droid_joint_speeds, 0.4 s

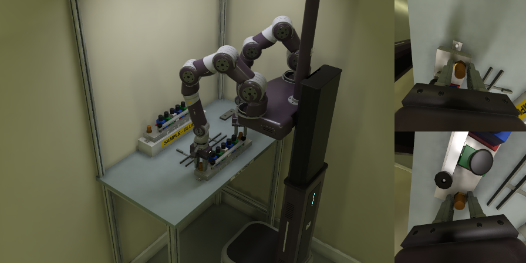R joints -32 33 83 65 20 0 67, 267 -60 47, -1 -1 -100, 82 57 -1, 35. L joints 22 47 59 90 -2 -16 -104, 266 269 46, 1 -1 -100, 99 10 1, 35. Torso joints 936. Base. Camera -790 1575 1382, 53 -64 -56, -77 -64 0

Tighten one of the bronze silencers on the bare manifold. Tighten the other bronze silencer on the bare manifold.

[-0.01, -0.14, -0.21, 0.41, 0.03, -0.06, -0.02, 0.63, 0.01, -0.24, 0.00, 0.21, 0.00, 0.03, -0.01, 0.63, 0.000, 0.000, 0.000, 0.000]
